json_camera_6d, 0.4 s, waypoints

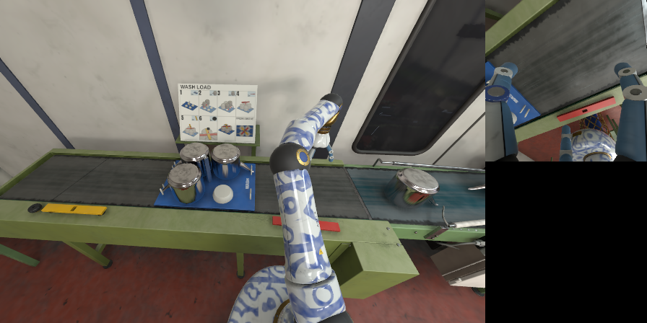R 301 -12 776, 0 73 68, 45 61 -65, 142, tips 0 -87 144, 75 43 145, -75 43 144. Base. Camera 705, 0 -74 -68
{"arm": {"position": [0.301, -0.012, 0.776], "rotation": [0.891, -0.308, 0.333, 0.454, 0.607, -0.653], "gripper": 0.142, "thumb": [0.000, -0.087, 0.144], "index": [0.075, 0.043, 0.145], "middle": [-0.075, 0.043, 0.144]}, "base": [0.000, 0.000, 0.000]}

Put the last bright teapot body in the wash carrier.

{"arm": {"position": [0.300, -0.012, 0.775], "rotation": [0.891, -0.309, 0.332, 0.454, 0.606, -0.653], "gripper": 0.142, "thumb": [0.000, -0.086, 0.144], "index": [0.075, 0.044, 0.144], "middle": [-0.075, 0.043, 0.144]}, "base": [-0.011, -0.048, 0.000]}
